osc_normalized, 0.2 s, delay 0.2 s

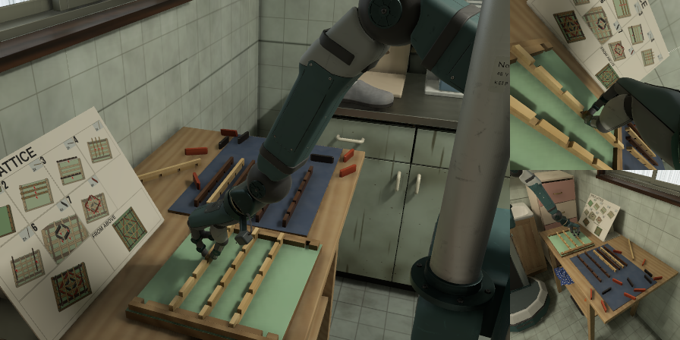R 169 608 48, 17 8 -98, -1 100 8, 0, tips 16 37 124, 17 55 126, 5 41 64. Base. Camera -577 192 662, 82 35 -45, 40 -92 1

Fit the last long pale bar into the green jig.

[0.000, 0.000, 0.000, 0.000, 0.000, 0.000, 1.00, -0.008, -0.062, 0.019, -0.007, 0.063, 0.021, 0.000, 0.000, 0.000, 0.000, 0.000, 0.000]
